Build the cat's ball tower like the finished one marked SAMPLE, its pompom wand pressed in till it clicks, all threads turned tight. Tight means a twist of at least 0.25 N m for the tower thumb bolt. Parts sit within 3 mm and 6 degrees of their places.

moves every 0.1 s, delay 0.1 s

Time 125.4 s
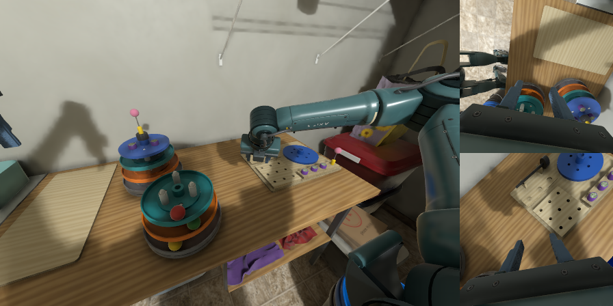C532 R524578364511584553598500479052e587515314 L398533303500600500463500593054e380501234

R542508538504506499500e519521494
R542508537504506499500
R541509537504507499500
R541509538504507499500
R541509538504506499500
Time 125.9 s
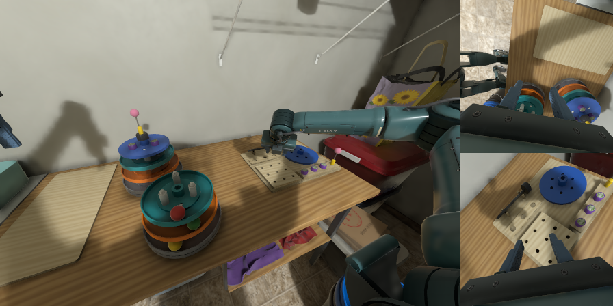C532 R546583384519580556595500467052e596524311 L398533303500600500463500593054e380501234

R542508538504506499500
R542508537504507498500
R541509537504507498500
R541509538504506498500
R541508538504506499500
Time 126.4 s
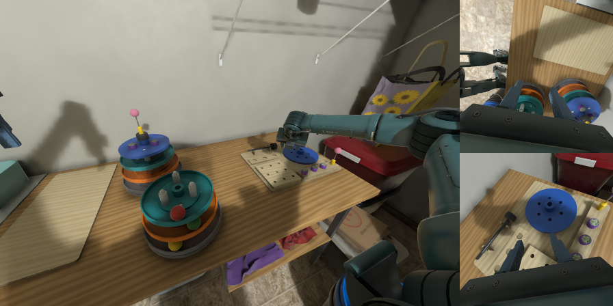C532 R569588403528576558590500457052e597529312 L398533303500600500463500593054e380501234

R540508537504506499500
R540510537504507498500
R537511535504506498500
R527512526503504499500
R517512517502503500500
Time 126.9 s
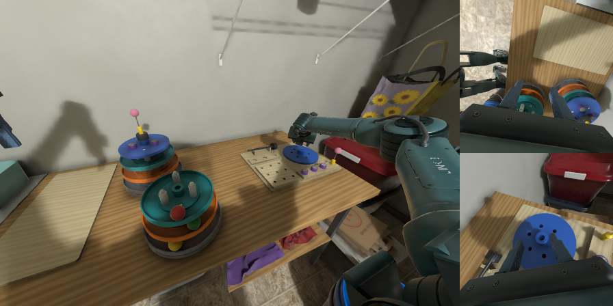C532 R590593422537571559585500447052e589534318 L398533303500600500463500593054e380501234

R506508508
hold
R499500501
hold
hold
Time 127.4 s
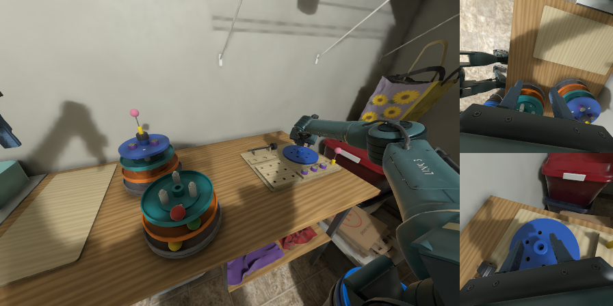C532 R593596425538571559584500446052e585538320 L398533303500600500463500593054e380501234

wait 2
R500508499500503500500
R501516498500506500500
R502521498500506499500
R501520499500505499500
R501518499
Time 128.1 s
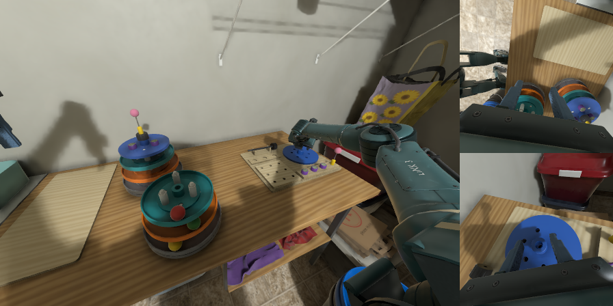C532 R593600424541571557581501441052e582540322 L398533303500600500463500593054e380501234

R500514500
R500508500
hold
hold
hold
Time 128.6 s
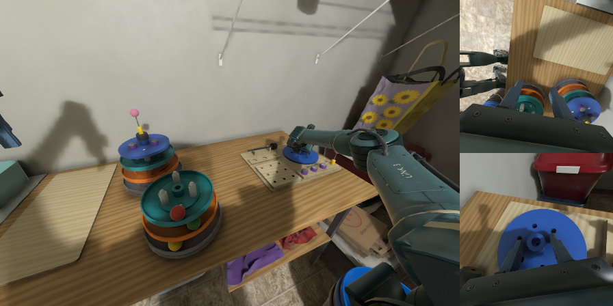C532 R593607424544570556579500439052e580544323 L398533303500600500463500593054e380501234

R500500500500500500473
hold
hold
hold
hold
hold
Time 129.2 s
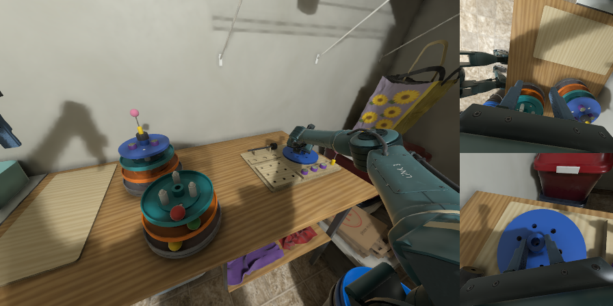C532 R593607424544570556579500439033e580544323 L398533303500600500463500593054e380501234

R497494497500499501492
R491484493500497501500
R480477486501494500500
R467476477501492500500e524476486
R458479471500491500500
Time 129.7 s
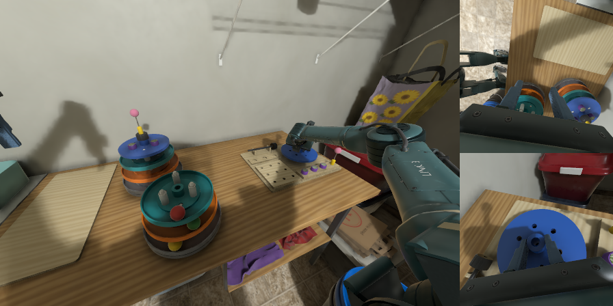C532 R587601420540570559583501444032e585539320 L398533303500600500463500593054e380501234

R456481468500490500500
R455483468500490500500
R456483468500491500500
R454482468500491500500e506491494
R454482468500490500500e503490496
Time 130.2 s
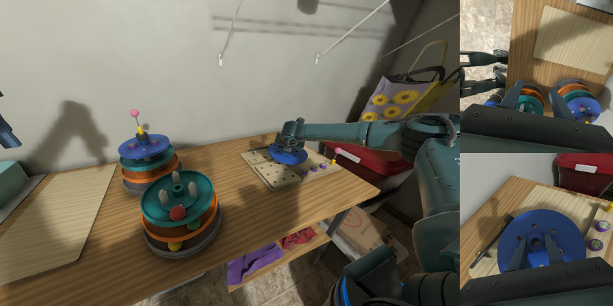C532 R564592403529570565591501458032e595532314 L398533303500600500463500593054e380501234

R456483469500490499500e500491498
R455483468500490500500e497490500
R454483467500491500500e495491502
R454482467500491500500e492491504
R455483468499490500500e488491506
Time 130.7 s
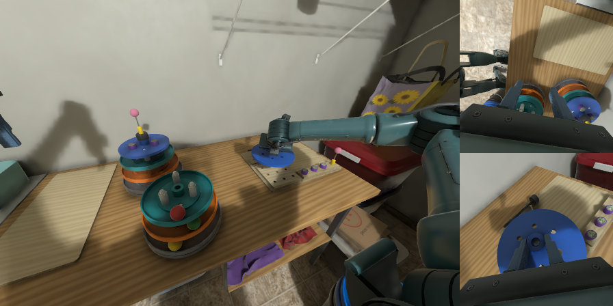C532 R541583387518570569597500474032e595527312 L398533303500600500463500593054e380501234

R454483468500490500500e485488507
R454483468500490500500e482486508
R455483467500490500500e480486508
R455482467500490500500e479485508
R456484468500491500500e475485509
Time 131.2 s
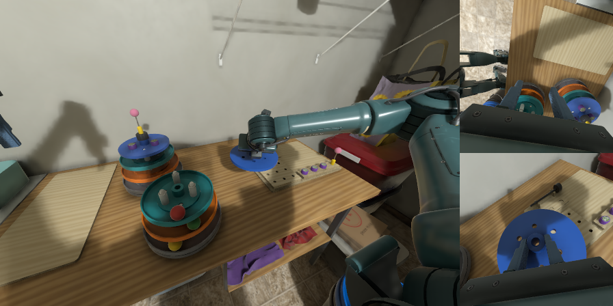C532 R518574370506570571600500491032e588520316 L398533303500600500463500593054e380501234

R455483468500491500500e472484509
R455483467500490500500e469483507
R455483467500490500500
R456483467500491500500
R456483468500491500500
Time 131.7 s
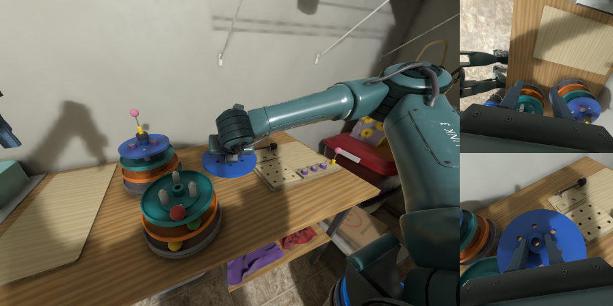C532 R494566353494570571600500508032e573512320 L398533303500600500463500593054e380501234

R455483468500490500500e463484501
R455483467500490500500e462483498
R455483466500490500500e461484496
R457489468500490500500e463489497
R460499471500489500500e465496498
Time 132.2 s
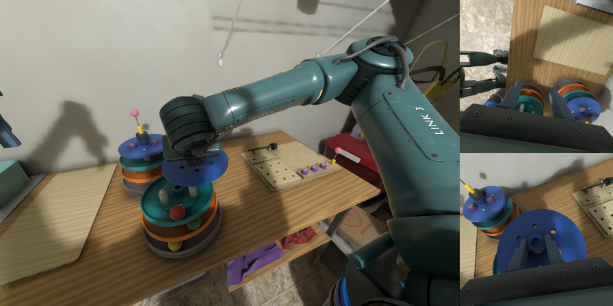C532 R471557336482571569597500525032e553504320 L398533303500600500463500593054e380501234

R469511477500490501500e473503500
R482519487500493501500
R494518496500496500500
R499510499
hold
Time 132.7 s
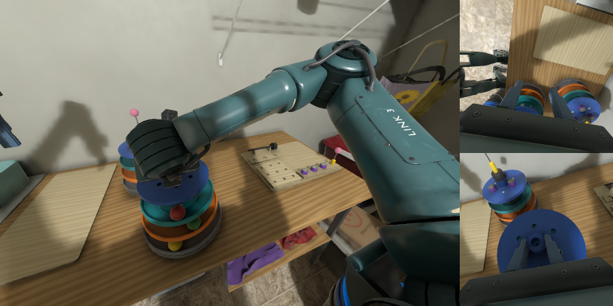C532 R460563328474571566593500537032e541505321 L398533303500600500463500593054e380501234

hold
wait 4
R499504502
R499508503
R499509503
R500507501
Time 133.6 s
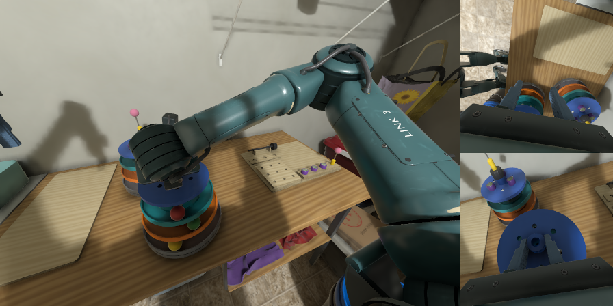C532 R460565328474571566593500537032e541507321 L398533303500600500463500593054e380501234

R500506500
R500506499
R500504500
hold
hold
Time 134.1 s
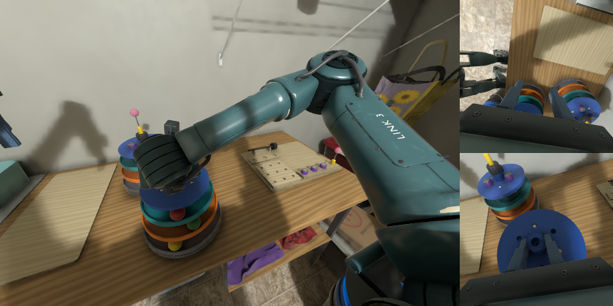C532 R459568329474571566593500537032e540508322 L398533303500600500463500593054e380501234

R500500500500500500515
hold
hold
hold
R500495500
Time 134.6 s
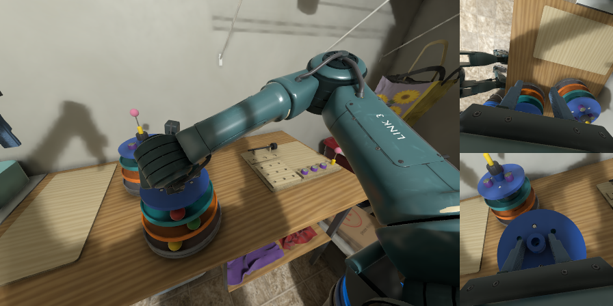C532 R459568329473571565593500537047e540508322 L398533303500600500463500593054e380501234

R500485500
R507477502498500499500
R518474507494500497500e528489496
R531483513491500496500e541495498
R541499518491500497500e550506501
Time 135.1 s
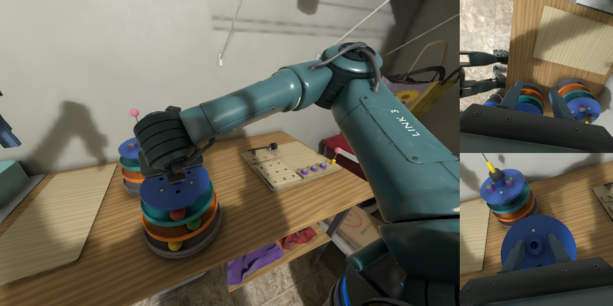C532 R463561330475574563593500537047e546505321 L398533303500600500463500593054e380501234

R548512521491500497500e553515501
R549517522492500496500
R549517522492500496500
R548517522492500497500
R548517522492500497500
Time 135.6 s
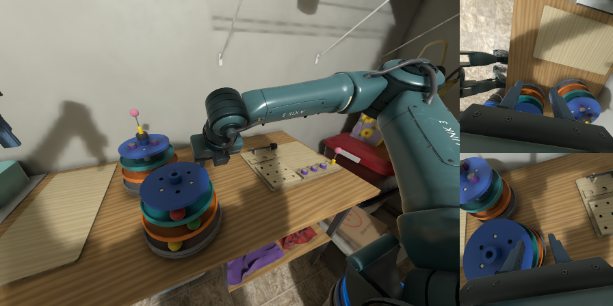C532 R486565340480584551593500538047e572512320 L398533303500600500463500593054e380501234

R549517522492500497500e542519485
R549516522493500496500e537515483
R549516521493500496500
R548516521492500496500
R548517522492500497500
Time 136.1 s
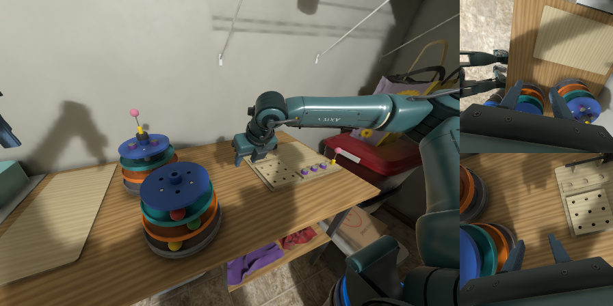C532 R512573352484591538593500538047e593522313 L398533303500600500463500593054e380501234

R548517522492500497500
R549516522492501496500
R548516521492500496500
R548516521492500497500e510506491
R549516522492500497500
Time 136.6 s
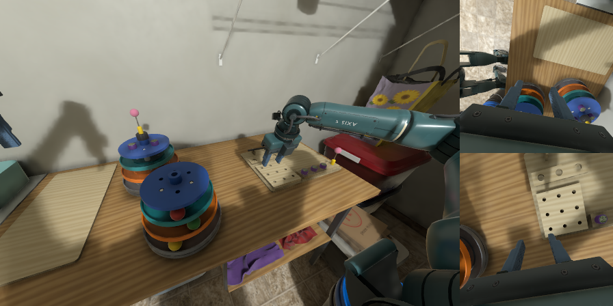C532 R537582363490597524593500538047e604530306 L398533303500600500463500593054e380501234

R548515522493500496500
R548516521493500496500
R548516522493500497500
R547516521493500497500
R547517521492500496500
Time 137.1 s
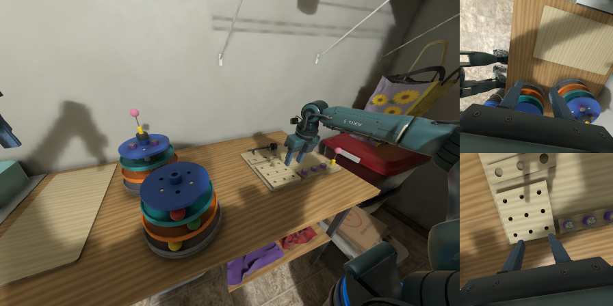C532 R563591374495599510593501538047e605533305 L398533303500600500463500593054e380501234

R539517517494500497500
R526517512496500498500
R515513507e494500506
hold
hold
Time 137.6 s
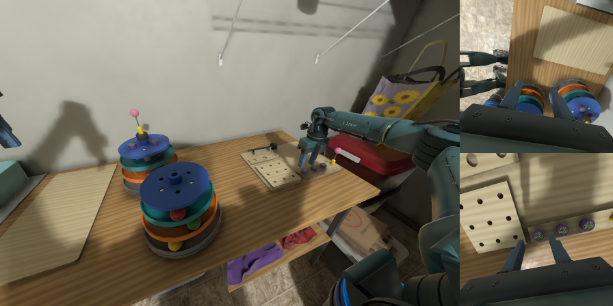C532 R580599381499600500593501538047e600535309 L398533303500600500463500593054e380501234

hold
hold
hold
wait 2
R501510499500500500494
R501520498
